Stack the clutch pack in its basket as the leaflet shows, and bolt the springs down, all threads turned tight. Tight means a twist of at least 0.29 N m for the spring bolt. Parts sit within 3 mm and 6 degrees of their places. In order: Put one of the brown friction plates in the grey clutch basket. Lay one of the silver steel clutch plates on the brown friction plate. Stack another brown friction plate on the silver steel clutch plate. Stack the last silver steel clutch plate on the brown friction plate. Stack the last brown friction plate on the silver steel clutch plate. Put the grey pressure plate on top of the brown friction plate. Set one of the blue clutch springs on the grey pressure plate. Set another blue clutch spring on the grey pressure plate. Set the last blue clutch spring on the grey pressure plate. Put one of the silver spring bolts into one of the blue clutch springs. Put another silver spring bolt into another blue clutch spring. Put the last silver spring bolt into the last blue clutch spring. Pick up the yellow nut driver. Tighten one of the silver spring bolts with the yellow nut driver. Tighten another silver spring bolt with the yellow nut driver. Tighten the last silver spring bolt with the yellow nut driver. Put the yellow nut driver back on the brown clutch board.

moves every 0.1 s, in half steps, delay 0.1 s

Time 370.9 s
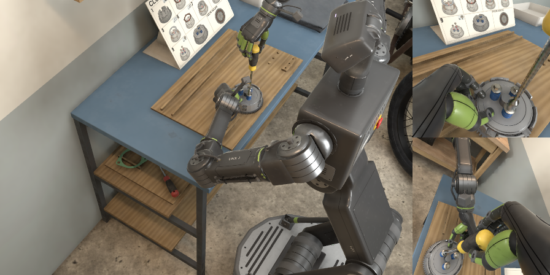C551 R543790577499600500422500437027t515523625i521567625m504563626r487563622l472565610e633742607 L532842577552576540560502420010t519472624i517437625m507456573r490459565l479461559e502800464

Rt500506499i500497500m501499499
Rt500512497i500494499
Rt501518496i500492498m501498498
Ri500492498m500495498
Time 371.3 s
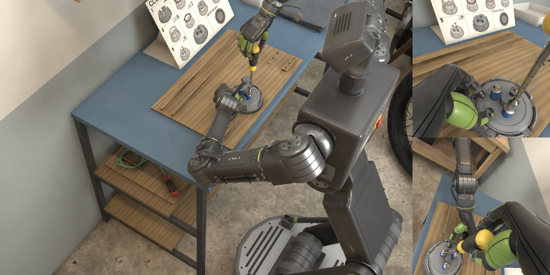C551 R542790577499600500422500437024t515526624i521566625m504564626r487559622l472561610e633742607 L532842577552576540560502420010t519472624i517437625m507456573r490459565l479461559e502800464

Rt501512497
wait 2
R499494498t502513497
R499488498t502514497
R499480498
R496474499
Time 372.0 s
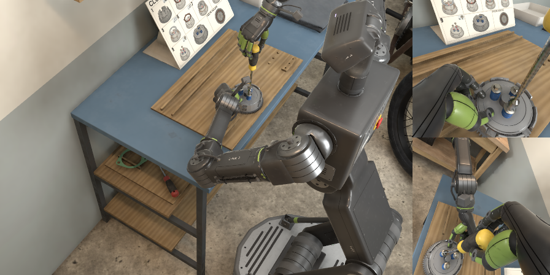C551 R542788577500600500422500437024t515526624i521566625m504564625r487559622l472561610e633741607 L532842577552576540560502420010t519472624i517437625m507456573r490459565l479461559e502800464

R481474513502508499500
R468482524502516499500t501516496i499490497m500494498
R465490527500518500500t502518495i499489497
R469494521500520500500t502519494i499488496m500493497e485490501
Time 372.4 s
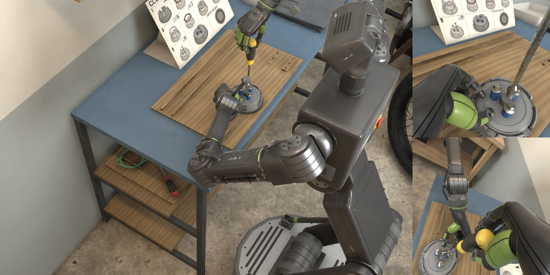C551 R539784580500600501418500442024t515526624i521566625m504564626r487559622l472561610e630740608 L532842577552576540560502420010t519472624i517437625m507456573r490459565l479461559e502800464

R483496512500540500500e503484497
R494496502501558502500t502519495
R501496497501542502500i500488497
R501498497
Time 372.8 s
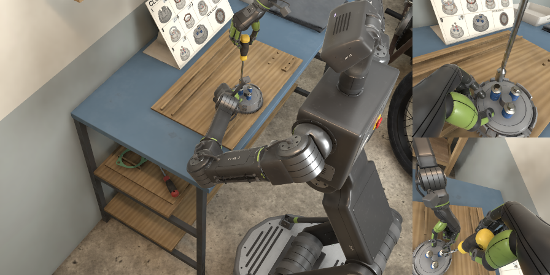C551 R535784584500600500404500472023t515526624i520566625m503563625r487559622l472561610e631737607 L532842577552576540560502420010t519472624i517437625m507456573r490459565l479461559e502800464

hold
hold
hold
R501498496
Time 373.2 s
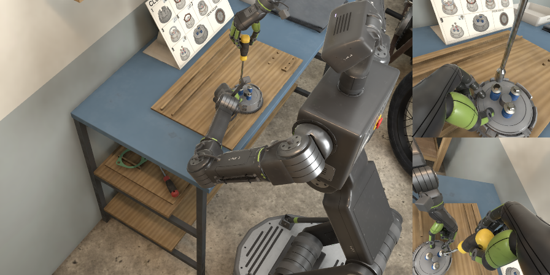C551 R535784584500600501403500474023t515526624i521566626m503563625r487559622l472561610e631737607 L532842577552576540560502420010t519472624i517437625m507456573r490459565l479461559e502800464

hold
R501498497
hold
R499500498500502500500
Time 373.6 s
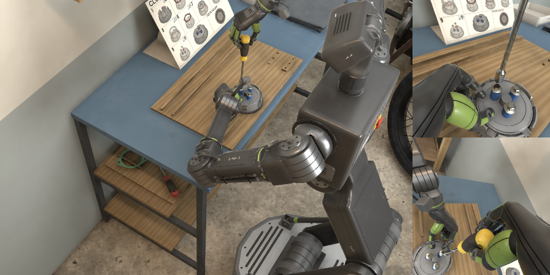C551 R535784584500600501403500474023t515526624i521566626m503563625r487559622l472561610e631737607 L532842577552576540560502420010t519472624i517437625m507456573r490459565l479461559e502800464

R499500498498506501500t501517495i500489497m501494498
R499504498496508499500
R499506498496510499500
R499504498497508499500
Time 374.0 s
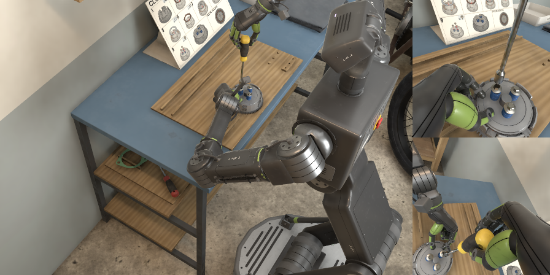C551 R535785584500600498402500478023t515526624i522566626m504564626r487559622l472561610e631738607 L532842577552576540560502420010t519472624i517437625m507456573r490459565l479461559e502800464

R499500498
hold
Rt502516496
hold
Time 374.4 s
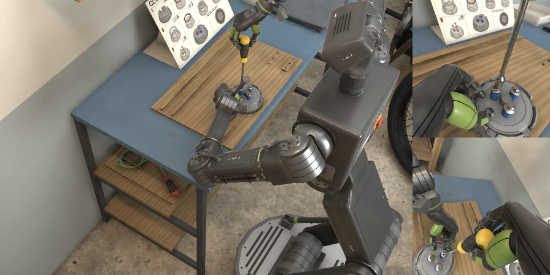C551 R534786584500600498402500481023t515526624i522566626m504564626r487559622l472561610e631738607 L532842577552576540560502420010t519472624i517437625m507456573r490459565l479461559e502800464

hold
hold
hold
hold
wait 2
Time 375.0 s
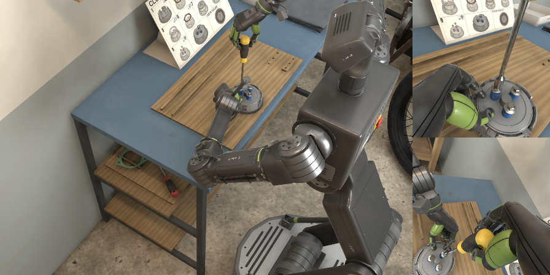C551 R534786584500600498402500481023t515526624i522566626m504564626r487559622l472561610e631738607 L532842577552576540560502420010t519472624i517437625m507456573r490459565l479461559e502800464

R499498498498502501500
R499500498
R500502500500506500500
R500504500500508500500
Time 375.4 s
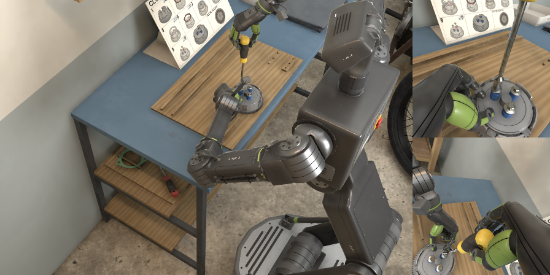C551 R534786584500600497401500483023t515526624i522566626m504564626r487559622l472561610e631738607 L532842577552576540560502420010t519472624i517437625m507456573r490459565l479461559e502800464

R499504498500510500500
R501506497500510500500
R501506497
hold
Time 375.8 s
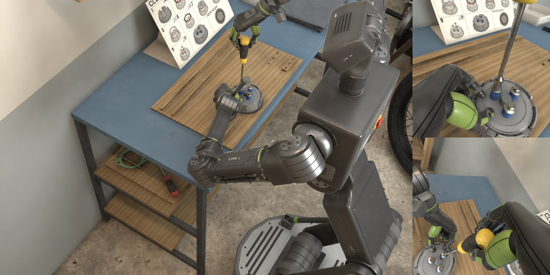C551 R534787584499600497401499489023t515526624i522566626m504564626r487559622l472561610e632738607 L532842577552576540560502420010t519472624i517437625m507456573r490459565l479461559e502800464

R500506500501502497500
hold
hold
R501506497
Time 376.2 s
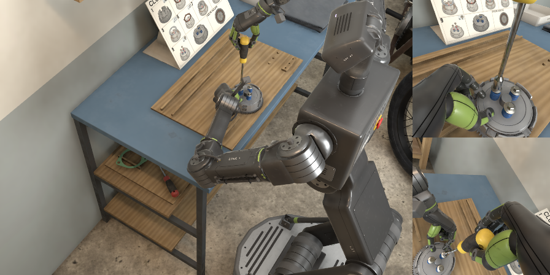C551 R534787584500600497401500490023t515526624i522566626m504563625r487559622l472561610e631738607 L532842577552576540560502420010t519472624i517437625m507456573r490459565l479461559e502800464

hold
R501502497t503516496m500494498
R502498499
R500496500
R500496500
hold
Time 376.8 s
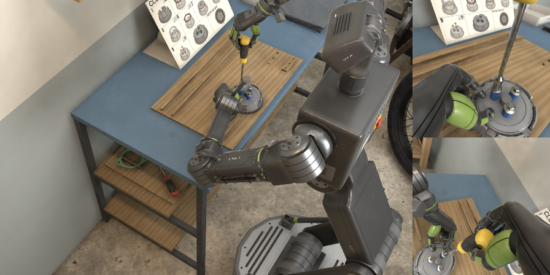C551 R534786584500600497401500490023t516526624i522566626m504563626r487559622l472561610e631738607 L532842577552576540560501420010t519472624i517437625m507456573r490459565l479461559e502800464

R502496499
hold
R499496498
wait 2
R499498498500498500500
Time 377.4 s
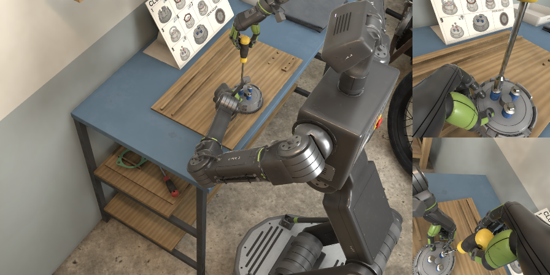C551 R534786584500600497401500490023t516526624i522566626m504563626r487559622l472561610e631738607 L532842577552576540560502420010t519472624i517437625m507456573r490459565l479461559e502800464

R499498498500496500500
R499498498500494500500
R499496498500492500500
hold
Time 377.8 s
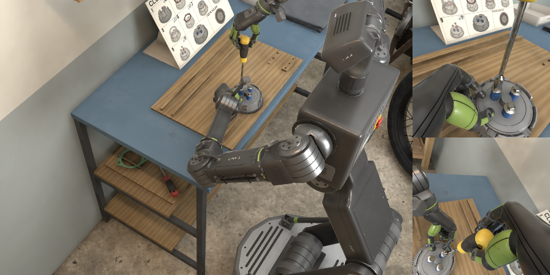C551 R534786584500600497401500486023t516526624i522566626m504563626r487559622l472561610e631738607 L532842577552576540560502420010t519472624i517437625m507456573r490459565l479461559e502800464

R499498498500498500500
hold
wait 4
R499500498
hold
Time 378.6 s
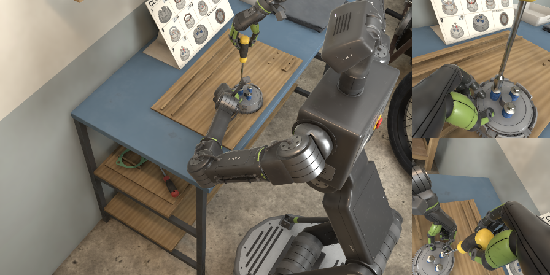C551 R534786584500600497401500485023t516526624i522566626m504563626r487559622l472561610e631738607 L532842577552576540560502420010t519472624i517437625m507456573r490459565l479461559e502800464

R502504499
R502504499
R501504497
hold
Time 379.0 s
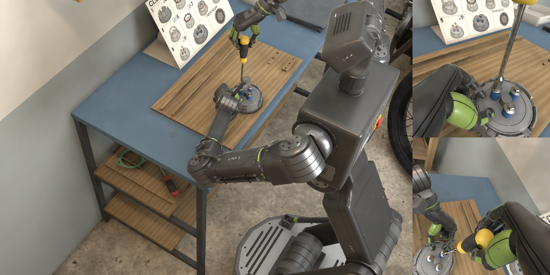C551 R534787585500600497401500485023t516526624i522566626m504563626r487559622l472561610e631738607 L532842577552576540560502420010t519472624i517437625m507456573r490459565l479461559e502800464

Rt501516496i499488496
hold
hold
hold
